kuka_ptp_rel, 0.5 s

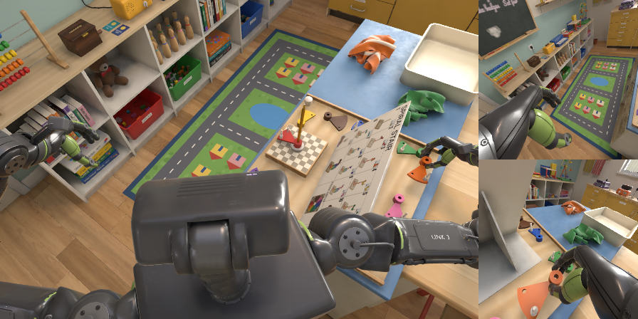R joints 125 116 -122 57 119 -63 -36, 232 -715 856, 15 37 -92, 92 -39 0, 23, tips 15 26 124, 24 63 126, 6 64 125, -10 42 56, -22 41 51. L joints 90 66 -53 121 88 -86 61, 423 215 1147, 0 -34 -94, -100 0 -1, 63, tips 15 -8 125, 24 -86 126, 6 -86 125, -10 -40 66, -21 -39 59. Torso joints 395. Base. Camera -84 -14 1713, 53 -13 -84, -33 -94 -6

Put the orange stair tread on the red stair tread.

R: PTP_REL {A1 -9.96, A2 -0.32, A3 17.27, A4 5.59, A5 -4.22, A6 -6.02, A7 8.95}
R: GRIP(7.7)
L: PTP_REL {A1 0.04, A2 0.03, A3 0.05, A4 -0.01, A5 0.07, A6 -0.04, A7 -0.02}
L: GRIP(63.0)
